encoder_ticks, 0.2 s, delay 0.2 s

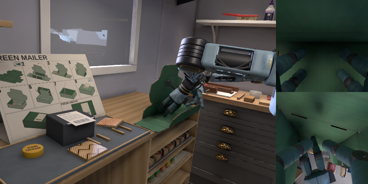R joints 61 56 -71 96 -59 52 6, 498 -102 944, 8 81 -58, -96 -9 -27, 12, tips 19 -20 131, 19 8 131, -19 85 121, -19 -95 113. L joints 97 21 -112 100 -122 67 1, 540 32 913, 54 0 -84, -1 -100 0, 45, tips 19 31 131, 19 -31 131, -19 -32 131, -19 31 131. Torso joints 691. Base. Camera 74 956 1226, 56 -80 -22, -81 -58 8
2737,2683,1238,3145,1375,2643,2120,12,19,-20,131,19,8,131,-19,85,121,-19,-95,113,3148,2282,778,3189,658,2805,2058,45,19,31,131,19,-31,131,-19,-32,131,-19,31,131,691,0,0,2048

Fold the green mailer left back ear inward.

2740,2641,1219,3092,1359,2625,2174,12,19,-20,131,19,8,131,-19,84,121,-19,-90,117,3135,2274,768,3172,645,2796,2064,45,19,31,131,19,-30,131,-19,-29,132,-19,36,133,690,0,0,2048
